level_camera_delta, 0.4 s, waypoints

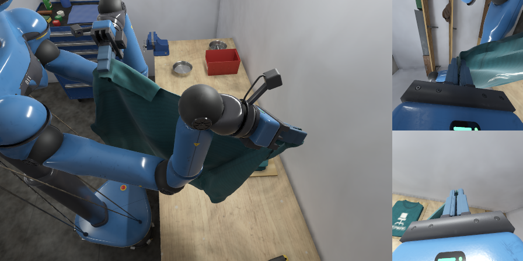R 217 370 258, 90 42 5, 25 -42 -87, 6. L -222 371 453, 8 20 -98, 10 97 21, 8. Base. Camera 1991, 2 81 58, 100 -3 0

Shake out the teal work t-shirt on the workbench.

R503500499500500500499 L495500502500500500499 B500500500
